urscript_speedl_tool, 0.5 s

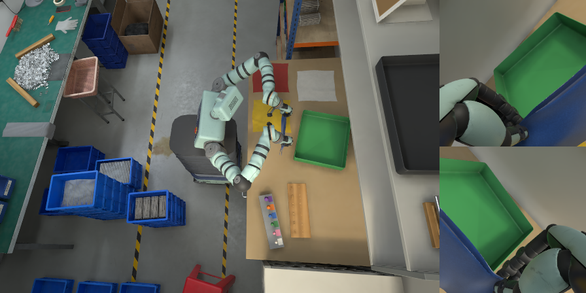R 194 1394 549, 0 100 0, 100 0 -7, 0, tips 13 26 104, 18 37 104, 4 38 104. L 209 1393 730, 1 100 0, -100 1 8, 0, tips 14 -35 103, 16 -48 105, 5 -45 104. Base. Camera 1592, -12 92 37, 99 13 0

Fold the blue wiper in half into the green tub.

speedl(in_tool([0.003, 0.000, 0.000, 0.00, 0.00, 0.00]), a=5) # right
rq_move(255) # right
set_thumb([0.000, 0.000, 0.000]) # right
set_index([0.000, 0.000, 0.000]) # right
set_middle([0.000, 0.000, 0.000]) # right
speedl(in_tool([-0.003, 0.000, 0.000, 0.00, 0.00, 0.00]), a=5) # left
rq_move(255) # left
set_thumb([0.000, 0.000, 0.000]) # left
set_index([0.000, 0.000, 0.000]) # left
set_middle([0.000, 0.000, 0.000]) # left
set_base([0.088, 0.173, -0.001])
